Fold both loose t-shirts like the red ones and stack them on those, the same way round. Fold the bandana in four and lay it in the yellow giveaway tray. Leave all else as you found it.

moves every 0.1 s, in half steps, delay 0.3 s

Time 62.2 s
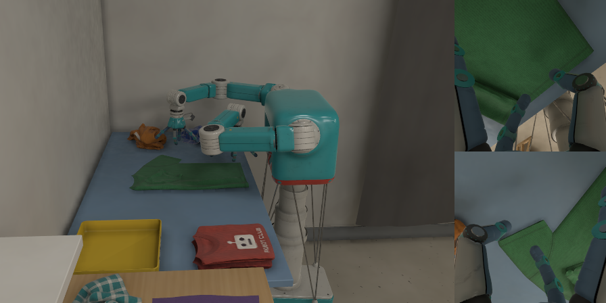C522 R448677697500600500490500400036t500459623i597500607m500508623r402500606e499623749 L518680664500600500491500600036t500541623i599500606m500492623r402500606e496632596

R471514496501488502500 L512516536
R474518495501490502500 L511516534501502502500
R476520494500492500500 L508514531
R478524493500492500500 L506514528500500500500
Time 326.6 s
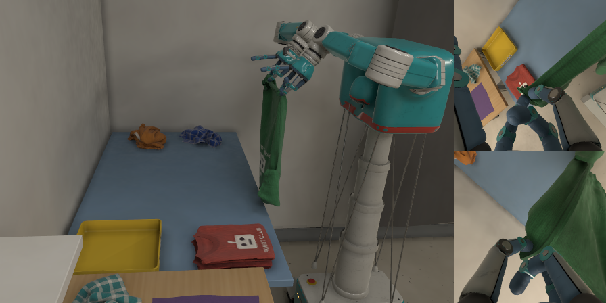C522 R548583628440580493511500401003t500496620i483500579m500512624r402500606e568548702 L554581576440580493488500599002t500506621i599500606m500491624r517500579e612546513

R511504489 L508506488499500498500
L505500496
R501498502
hold
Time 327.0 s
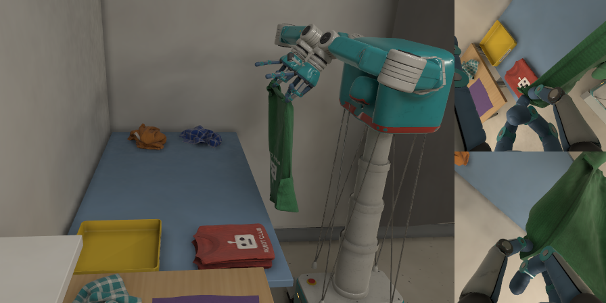C522 R551586623442581493511500401003t500496620i483500579m500512624r402500606e568549698 L556584571441581493488500599002t500506621i599500606m500491624r517500579e617547509

hold
hold
hold
hold
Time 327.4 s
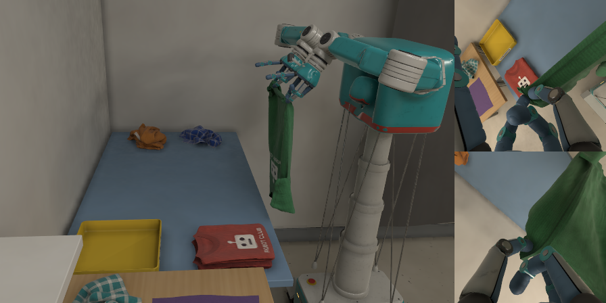C522 R551586623441581493511500401003t500496620i483500579m500512624r402500606e569549697 L557585571442581493488500599002t500506621i599500606m500491624r517500579e617547509

hold
hold
hold
hold
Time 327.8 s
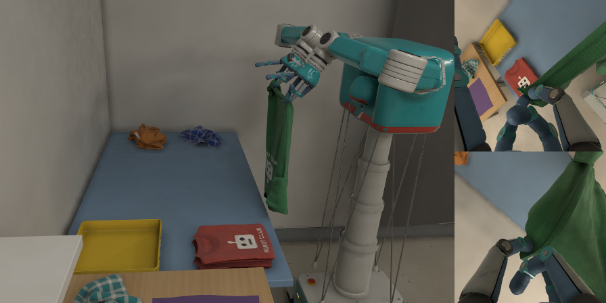C522 R551586623441581493511500401003t500496620i483500579m500512624r402500606e569549697 L557585571442581493488500599002t500506621i599500606m500491624r517500579e617547509

hold
hold
hold
hold
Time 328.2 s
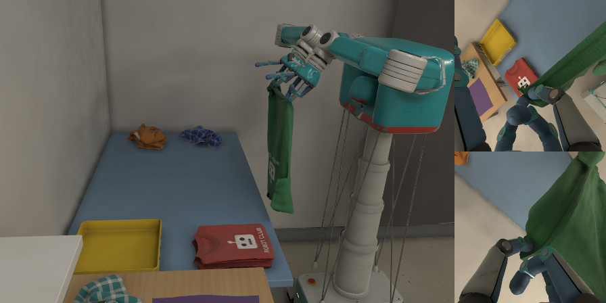C522 R551586623441581493511500401003t500496620i483500579m500512624r402500606e569549697 L557585571442581493488500599002t500506621i599500606m500491624r517500579e617547509

hold
hold
hold
hold
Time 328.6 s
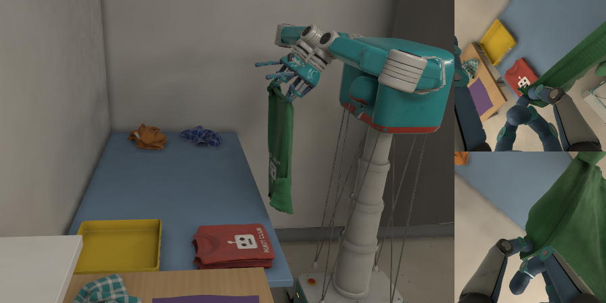C522 R551586623441581493511500401003t500496620i483500579m500512624r402500606e569549697 L557585571442581493488500599002t500506621i599500606m500491624r517500579e617547509

R485504499 L484504498
R466510496 L466512496
R454518497 L455518496
R449522496499500503500 L451522495499502503500
